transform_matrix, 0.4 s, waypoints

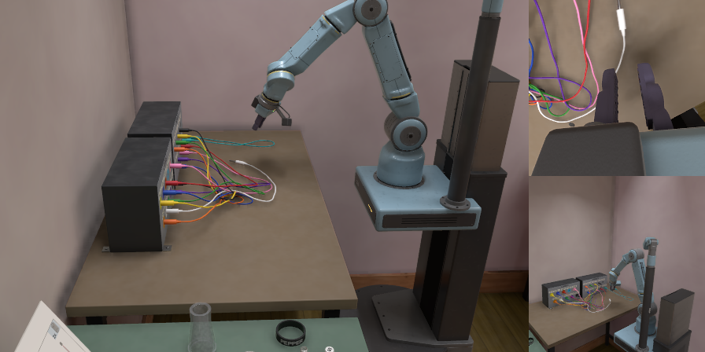R 534 -67 155, 37 -21 -90, -49 -87 0, 20. Base. Camera 612 1573 748, -6 -90 -43, -100 6 1
matrix: 0.789 -0.488 0.374 0.534 -0.442 -0.873 -0.206 -0.067 0.427 -0.003 -0.904 0.155; gripper: 0.020
base: 0.000 0.000 0.000

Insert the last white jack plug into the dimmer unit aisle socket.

matrix: 0.785 -0.498 0.369 0.583 -0.452 -0.867 -0.210 -0.091 0.425 -0.002 -0.905 0.022
